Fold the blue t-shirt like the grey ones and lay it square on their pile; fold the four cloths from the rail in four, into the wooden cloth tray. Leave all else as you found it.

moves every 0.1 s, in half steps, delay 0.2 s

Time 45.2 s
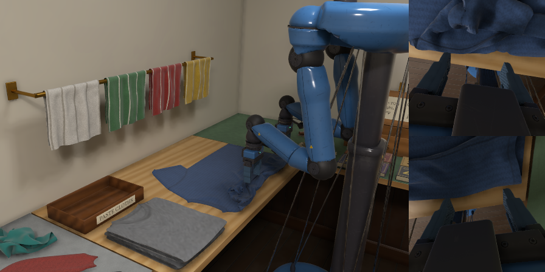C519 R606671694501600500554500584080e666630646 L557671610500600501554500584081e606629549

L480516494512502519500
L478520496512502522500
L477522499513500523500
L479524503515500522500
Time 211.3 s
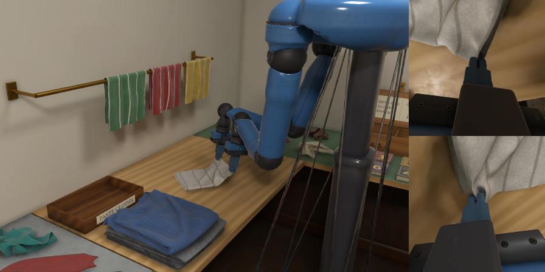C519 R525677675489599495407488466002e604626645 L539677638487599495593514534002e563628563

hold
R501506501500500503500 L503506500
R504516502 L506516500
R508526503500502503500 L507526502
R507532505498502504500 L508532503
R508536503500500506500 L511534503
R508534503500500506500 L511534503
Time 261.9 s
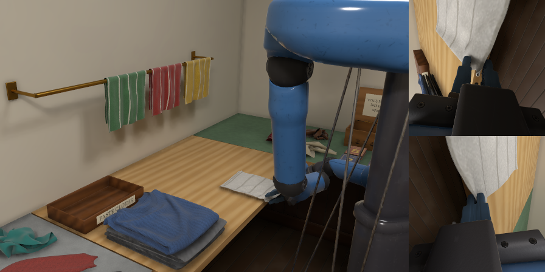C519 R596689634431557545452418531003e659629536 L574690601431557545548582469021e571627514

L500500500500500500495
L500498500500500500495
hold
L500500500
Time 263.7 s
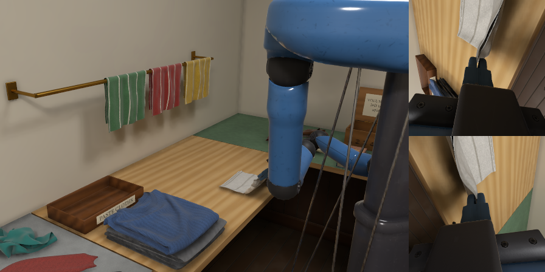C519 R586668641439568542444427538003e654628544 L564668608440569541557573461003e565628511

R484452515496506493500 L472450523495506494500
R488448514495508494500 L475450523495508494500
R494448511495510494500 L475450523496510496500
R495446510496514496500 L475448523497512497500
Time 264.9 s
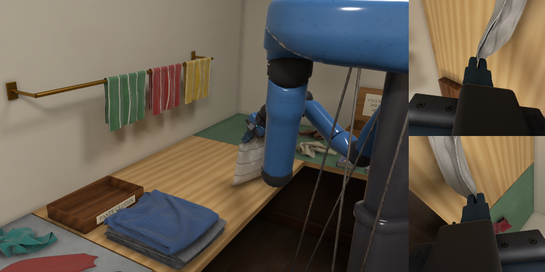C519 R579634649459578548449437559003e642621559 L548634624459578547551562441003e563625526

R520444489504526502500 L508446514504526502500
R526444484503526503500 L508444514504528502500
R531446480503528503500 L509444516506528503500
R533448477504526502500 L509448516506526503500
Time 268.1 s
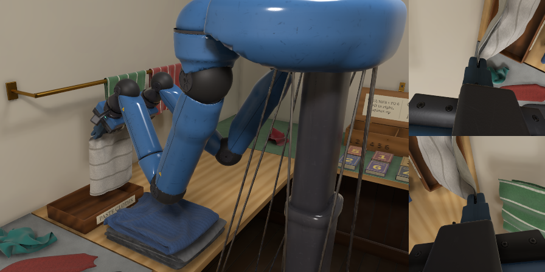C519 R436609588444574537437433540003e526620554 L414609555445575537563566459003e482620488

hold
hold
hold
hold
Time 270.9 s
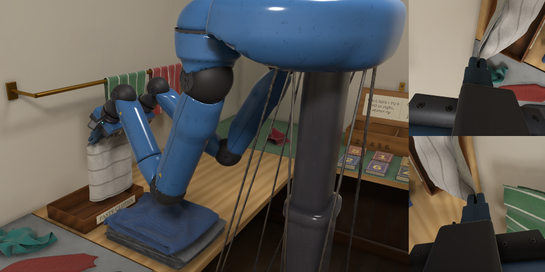C519 R434615589445576535436435541003e527621555 L412615556446576535564564459003e481621487

R490540507496500496500 L488538508499500496500
R488540508497500497500 L488540508499500496500
R488540508499500496500 L488542508497500497500
R487540509499500496500 L488540508497500497500
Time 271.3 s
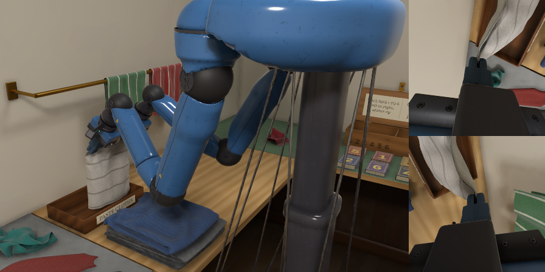C519 R431624592448579533434439543003e527621555 L410624558448579533566562457003e482621486

R485538511497500497500 L486536508497500497500
R483534511497500497500 L481534512499500496500
R480532513497500497500 L480532513499500496500
R477530516499498496500 L478532515497500497500
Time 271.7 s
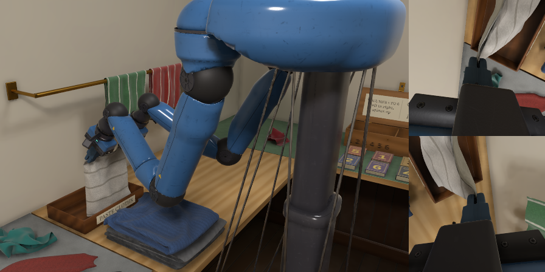C519 R428633594451581532432441544003e527620556 L407633560450581532568559456003e481621486

R475530515499498496500 L474530516497500497500
R475530515497500497500 L474528516499500496500
R474528516497500497500 L475530515499500496500
R474528516497500497500 L475528517497500497500
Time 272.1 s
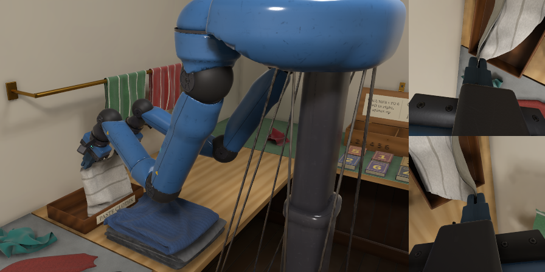C519 R423640597453583530430444545003e523618558 L401640564453583530570556455003e478619488

R475528517497500497500 L477530516497500497500
R477530516 L475528515
R477528513500500497500 L475528515500500497500
R481522512500500497500 L480522513
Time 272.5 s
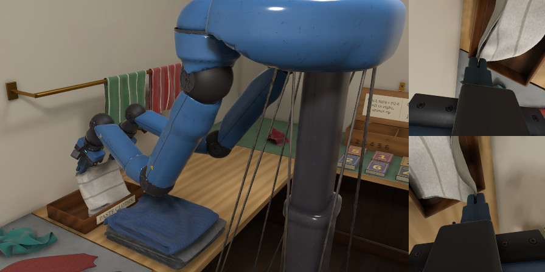C519 R417647601455585529429447546003e518615560 L396647567455585529571553454003e473616492

R487514509499500499500 L486514508499500499500
R493506504 L494506503
hold
hold
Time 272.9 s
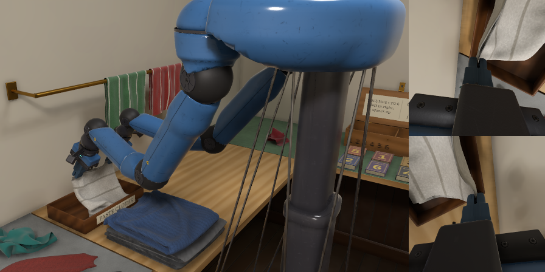C519 R413652604456586528428448547003e514612562 L391652570457586528572552454003e470613495

hold
hold
hold
hold
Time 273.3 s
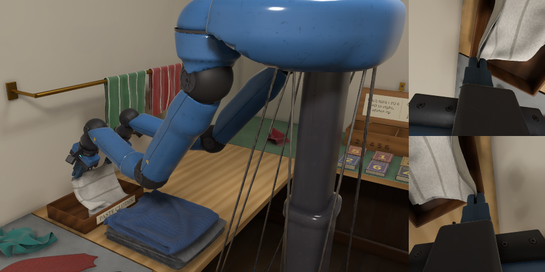C519 R413652604456585528428448547003e514612562 L391652570456586528572552454003e470613495

L500500500
hold
R499500501 L497498503
R491498505 L491498505
R484496509 L484498509501502501500
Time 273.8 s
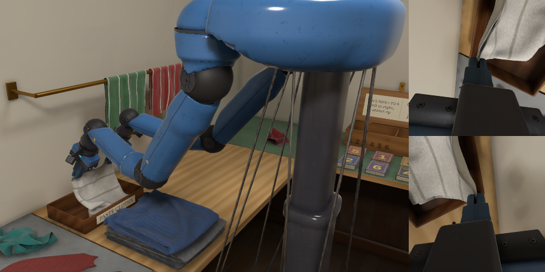C519 R413653604456585528428448547003e514612562 L391653570457586528572552454003e470613495

R475496515501500501500 L475498515
R472498517503500503500 L471496516503500503500
R471498519503500503500 L470496517
R472496517 L472498517501500504500
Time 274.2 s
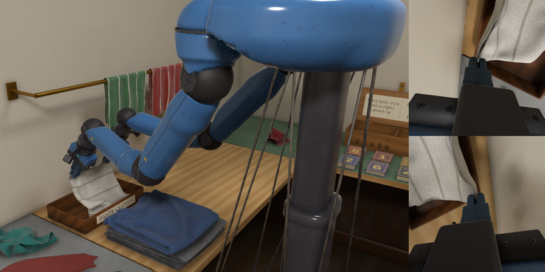C519 R409652606456585528429448546003e511609564 L387652572456585529571552453003e467610497

R471496516503500503500 L472496517
R472498517 L472498517503500503500
R471498519501498504500 L471498519503500503500
R474498516 L474498516503500503500
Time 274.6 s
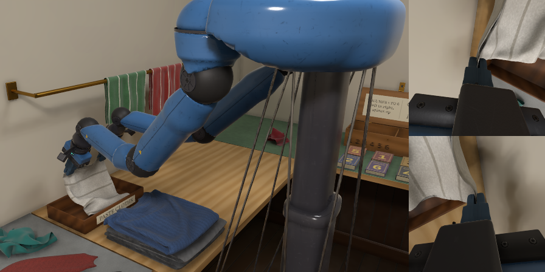C519 R403652610454584530430445545003e505604566 L381652576454584530570555454003e463605501

R481500512501500501500 L480498513
R488498508501500501500 L488500508501500501500
R494498503
hold
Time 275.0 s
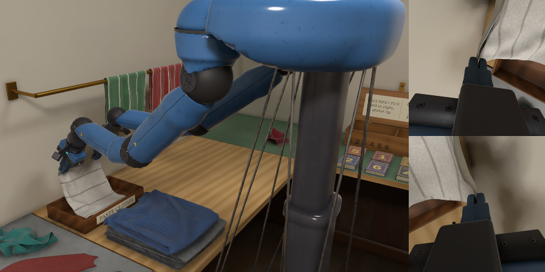C519 R397652613453583531430444545003e500598569 L375652580453582531569557455003e459600504

hold
hold
hold
hold
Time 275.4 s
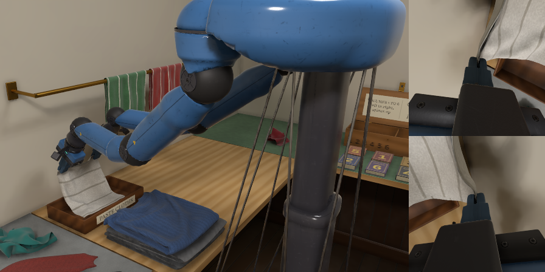C519 R396652614452582531431443544003e499597569 L375652580452582531569557455003e458599504

R504508499 L503508500
R507518496499500499500 L507518496499500499500
R513526493499500496500 L513528493497500497500
R516532491497502494500 L516532491496500496500
R520534489496502496500 L520534489496500496500
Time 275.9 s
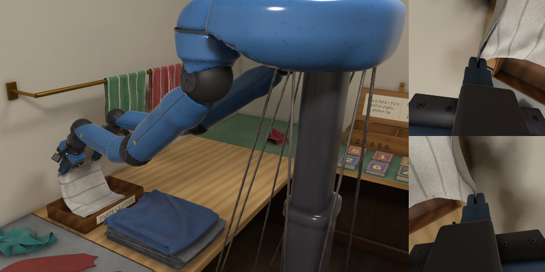C519 R397654614453583530431444545003e500598569 L375654580453582531569557455003e458600504

R522532488496500496500 L522532488496500496500
R526528487497500494500 L526528487497498494500
R529524484497500494500 L529524484497498494500
R532524484497500494500 L532524481496500496500
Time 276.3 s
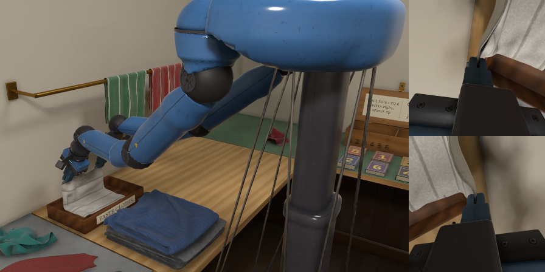C519 R401661611456585529429447547003e502600568 L379661578455585529571553453003e460602503

R532524484496500496500 L530522483496500496500
R530524483496500496500 L529526484496500493500
R529526484496500493500 L529528484496500493500
R526528484496500493500 L527528486496500493500
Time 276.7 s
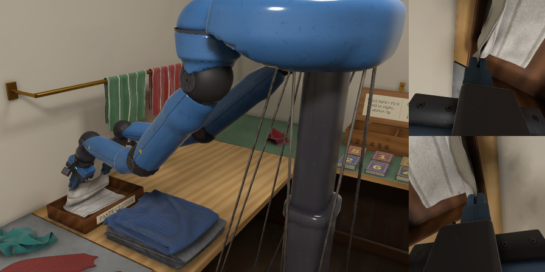C519 R408667608459587527427451548003e506605566 L386667574458587526573549453003e464606501

R526528484496500493500 L526526487497500494500
R522522488 L522522488496500496500
R514516492497500497500 L516516491
R507508496 L509508495499500499500
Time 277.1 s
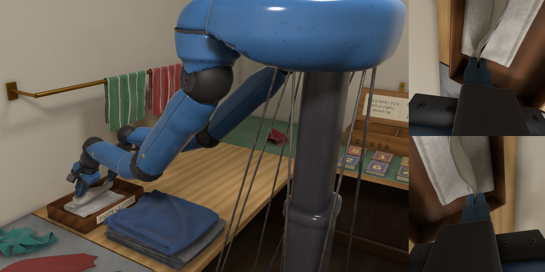C519 R414673604463590524425456549003e510609564 L392673571463590524575544451003e467609498

hold
hold
hold
hold
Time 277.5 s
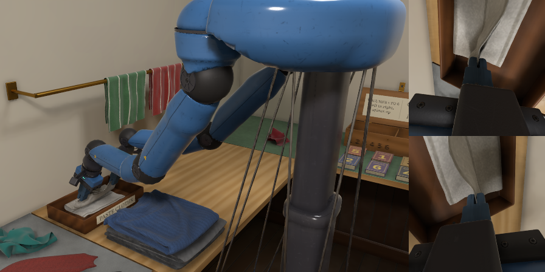C519 R416675603465591523424458550003e511610564 L394675570464591522576542451003e468610498

hold
R501498499
L500498497
hold
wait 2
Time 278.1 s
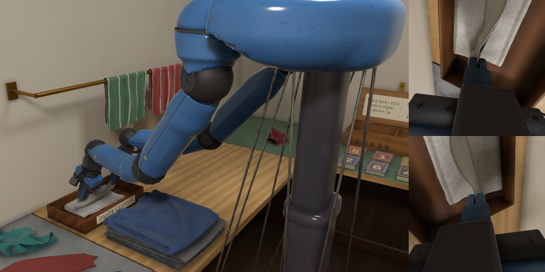C519 R416675603464591523424458550003e511610564 L394675569464591522576542451003e468610498

R503504497 L504504499
R509510495501498501500 L507510496501500501500
R512516492 L513518493503502503500
R513522491503500503500 L514522492
R513522491503500503500 L514524492503500503500
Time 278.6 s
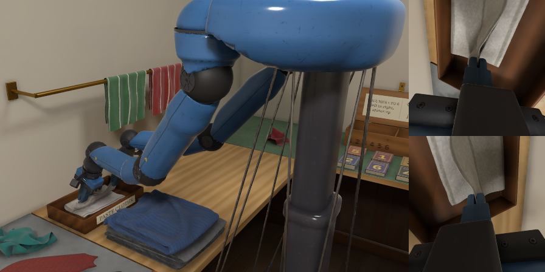C519 R417677602464590523424457549003e512611564 L395677569463590523576543451003e469611497

R514524492501498504500 L512524492
R514524492501498504500 L512526492503500503500
R514526492503500503500 L509524495504500504500
R510520493503500503500 L507520496
